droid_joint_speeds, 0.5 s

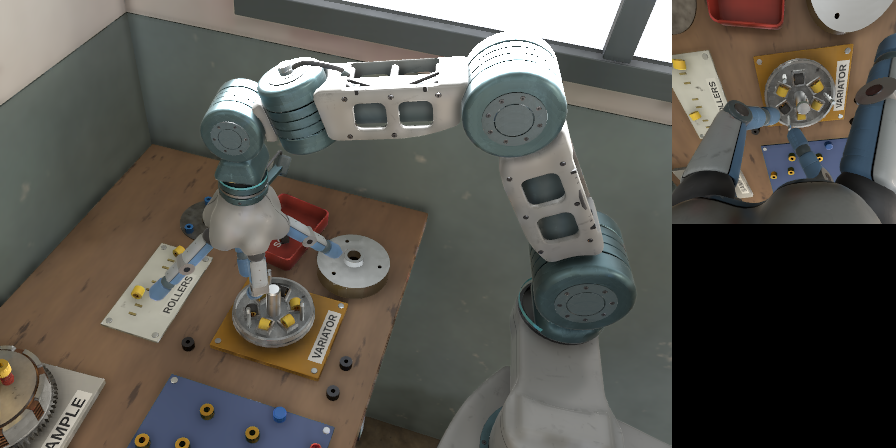R joints 71 -94 23 88 0 68 -119, 498 3 109, 0 0 -100, -78 62 0, 21, tips 0 -20 157, 124 0 138, 0 20 158, -124 0 138. Torso joints 486. Camera 130 449 764, 34 -64 -69, -86 -52 5

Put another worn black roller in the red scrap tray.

[0.00, -0.01, 0.04, 0.04, 0.01, -0.08, -0.02, 0.87, 0.000, 0.000, 0.000, 0.000, 0.000, 0.000, 0.000, 0.000, 0.000, 0.000, 0.000, 0.000, 0.000]
